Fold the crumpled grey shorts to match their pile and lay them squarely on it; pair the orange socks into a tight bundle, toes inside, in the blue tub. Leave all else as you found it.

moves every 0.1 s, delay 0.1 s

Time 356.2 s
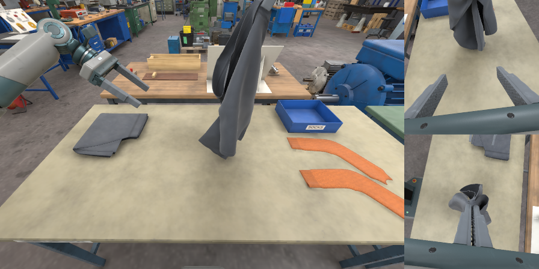C543 R533505373455589500501500600003e599497316 L444571379573568500499500400102e358557309 E500543

R492451483500500509500e486481493 L497483485500501494500
R492452483500500509500 L497482485499500494500
R492452483500500509500 L498482485499500494500
R493452483500500508500 L498481484500500494500
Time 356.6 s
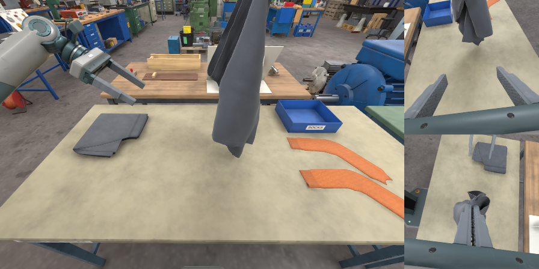C543 R530490368447585500501500600003e595490313 L443565375578563499499500400102e355558305 E500543

R493452483500500508500 L497481484500500494500
R494455484501500508500 L497482485500501495500
R496468488 L498486489500501496500
L500492493
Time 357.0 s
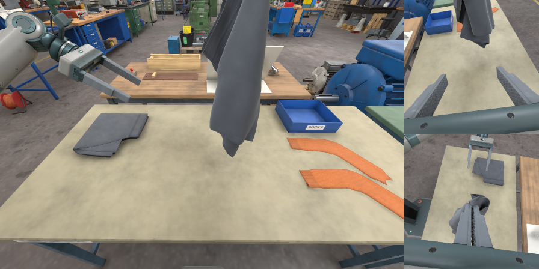C543 R528474363440580501501500600003e590484311 L442559370582558499498500400102e352558303 E500543

R501493497500500502500 L501497497500500499500
R501497498
hold
hold
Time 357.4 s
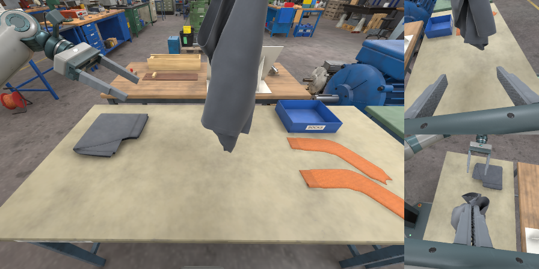C543 R528473363439579501501500600003e589484310 L442559369582557499499500400102e352558302 E500543

hold
hold
L502498498
R502499498 L502498497
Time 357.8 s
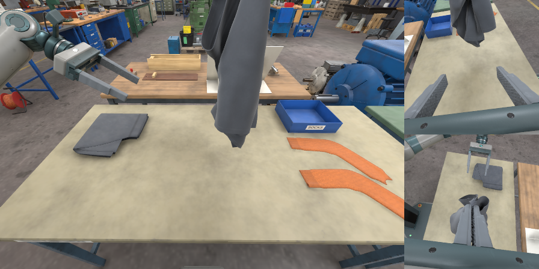C543 R528473363439579501501500600003e589484311 L442559369582557499499500400102e352558302 E500543

hold
hold
L501498498
hold
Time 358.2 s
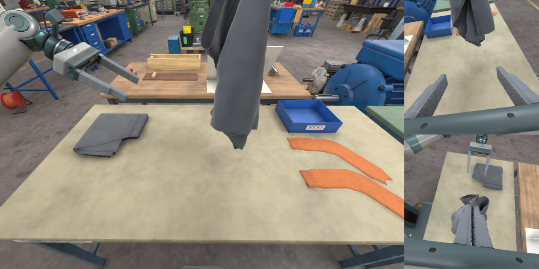C543 R528473363439579501501500600003e589484311 L442558369582557499499500400102e352558302 E500543

hold
hold
E500488
E500462
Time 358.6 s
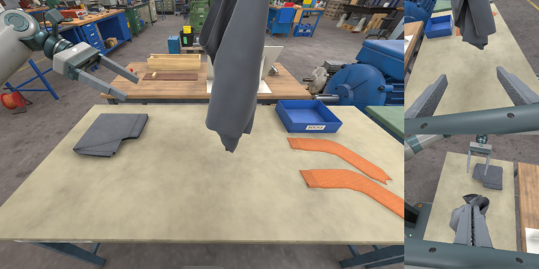C543 R528473363439579501501500600003e589484310 L442558369582557499499500400102e352558302 E500543

E500433
E500415
E500420
E500445
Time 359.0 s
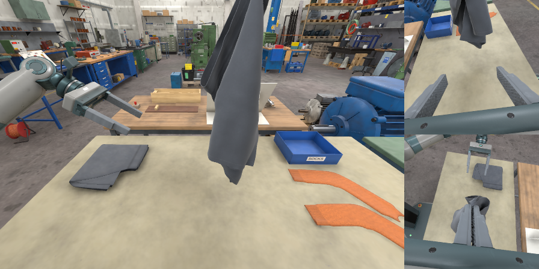C527 R528478360439579501501500600003e590489308 L442564366582557499498500400102e352563299 E500527

hold
hold
hold
hold
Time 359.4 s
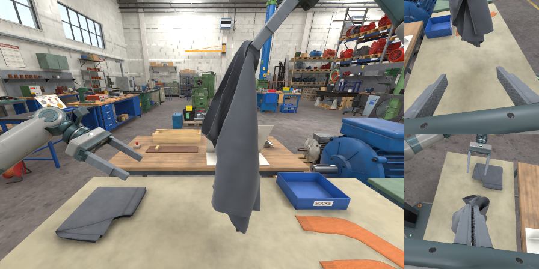C519 R528481360439579501501500600003e590492307 L442567366582557499498500400102e352566299 E500519

hold
hold
hold
hold
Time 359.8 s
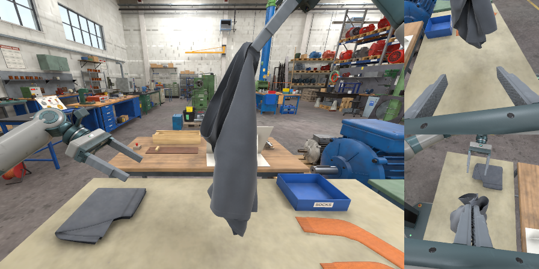C519 R528481359439579501501500600003e590492307 L442567366582557499498500400102e352566299 E500519

hold
hold
hold
hold
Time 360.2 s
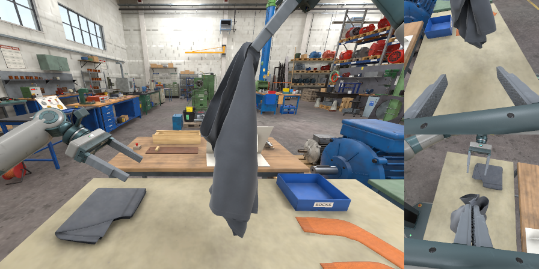C519 R528481359439579501501500600003e590492307 L442567366582557499498500400102e352566299 E500519

hold
hold
hold
hold
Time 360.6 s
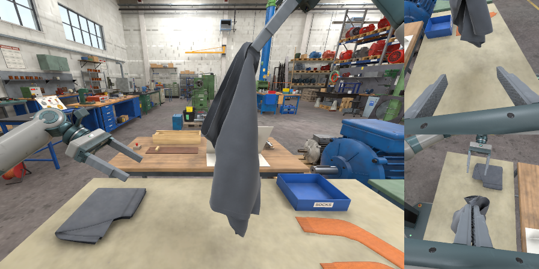C519 R528481359439579501501500600003e590492307 L442567366582557499498500400102e352566299 E500519

hold
hold
hold
hold
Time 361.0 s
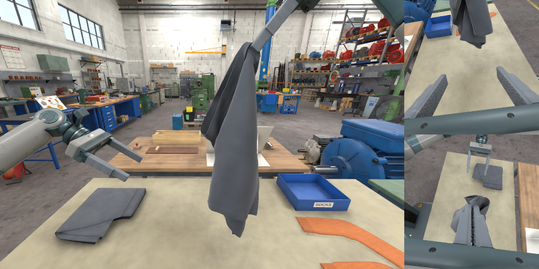C519 R528481359439579501501500600003e590492307 L442567366582557499498500400102e352566299 E500519

hold
hold
hold
hold
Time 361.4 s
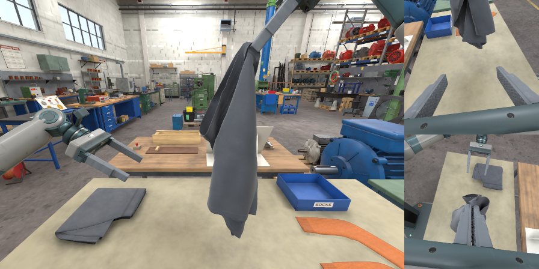C519 R528481359439579501501500600003e590492307 L442567366582557499498500400102e352566299 E500519

hold
hold
hold
hold
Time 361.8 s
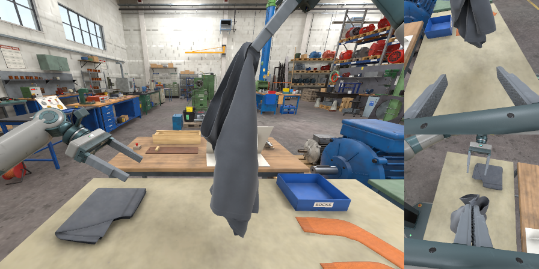C519 R528481359439579501501500600003e590492307 L442567366582557499498500400102e352566299 E500519

hold
hold
hold
hold
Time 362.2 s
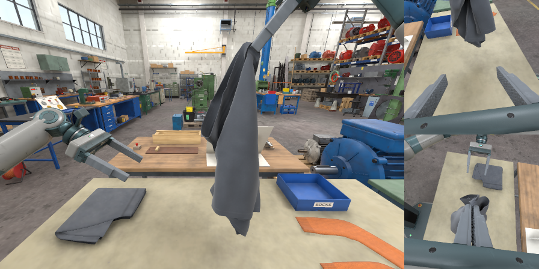C519 R528481360439579501501500600003e590492307 L442567366582557499498500400102e352566299 E500519

hold
hold
hold
hold
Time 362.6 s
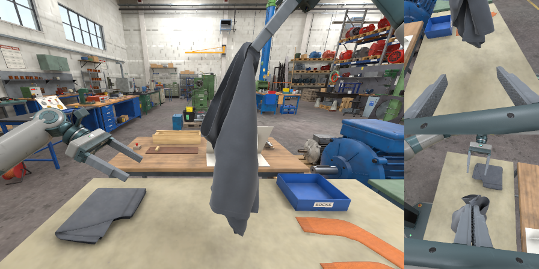C519 R528481359439579501501500600003e590492307 L442567366582557499498500400102e352566299 E500519

hold
hold
hold
hold
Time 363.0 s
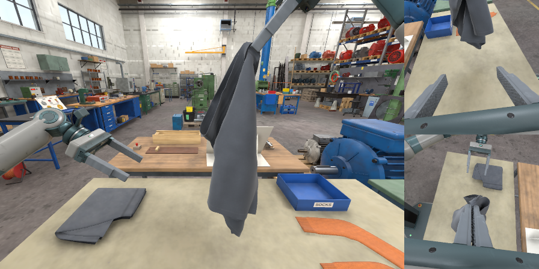C519 R528481359439579501501500600003e590492307 L442567366582557499498500400102e352566299 E500519

hold
hold
hold
hold
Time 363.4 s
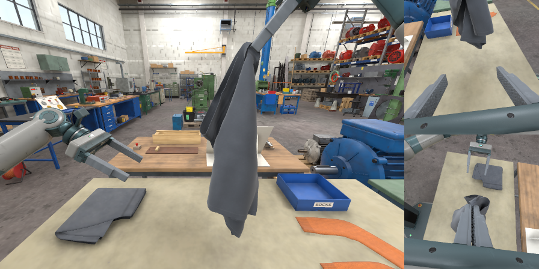C519 R528481359439579501501500600003e590492307 L442567366582557499498500400102e352566299 E500519

hold
hold
hold
hold
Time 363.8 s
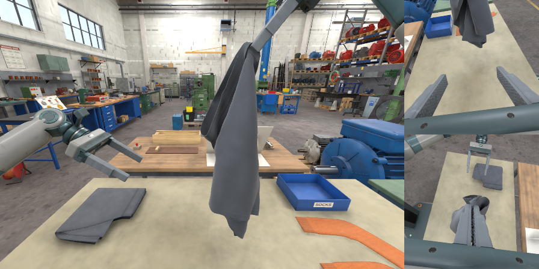C519 R528481359439579501501500600003e590492307 L442567366582557499498500400102e352566299 E500519

hold
hold
hold
hold
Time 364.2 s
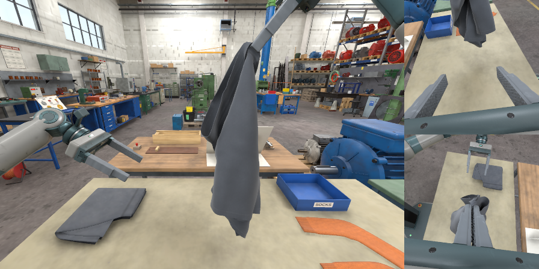C519 R528481359439579501501500600003e590492307 L442567366582557499498500400102e352566299 E500519

hold
hold
hold
hold
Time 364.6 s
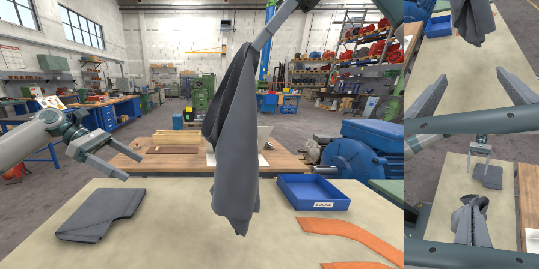C519 R528481359439579501501500600003e590492307 L442567366582557499498500400102e352566299 E500519

hold
hold
hold
hold
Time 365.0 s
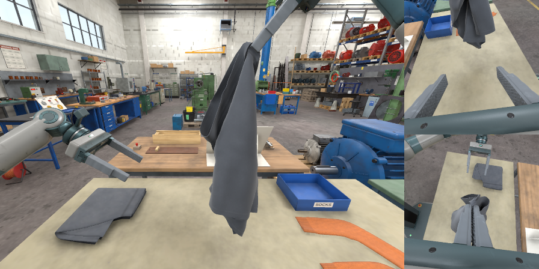C519 R528481359439579501501500600003e590492307 L442567366582557499498500400102e352566299 E500519

hold
hold
hold
L513485498
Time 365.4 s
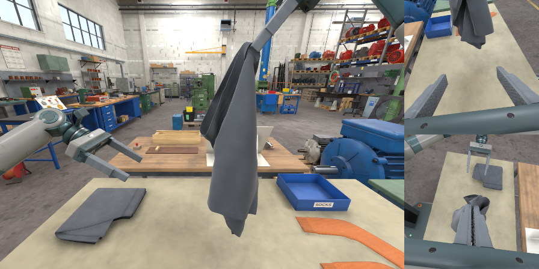C519 R528481359439579501501500600003e590492307 L442567366582557499498500400102e352566299 E500519

L525471498
L535460497
L539456497e521476524
L540455497
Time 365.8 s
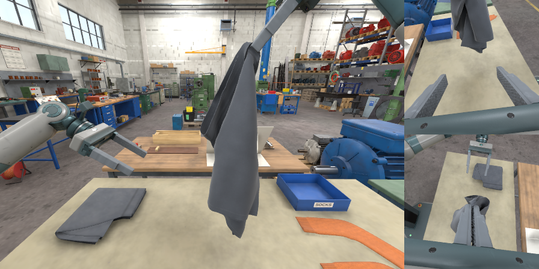C519 R528481360439579501501500600003e590492307 L450559365582557498498500400102e357561304 E500519

L540455497
L539455497
L539455497
L539455497
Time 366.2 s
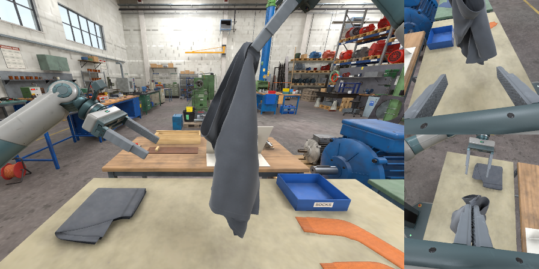C519 R528481359439579501501500600003e590492307 L463543365582557499498500400102e364553312 E500519

L540455496e529470520
L540454496e531468519
L538456496e531468517
L527468497
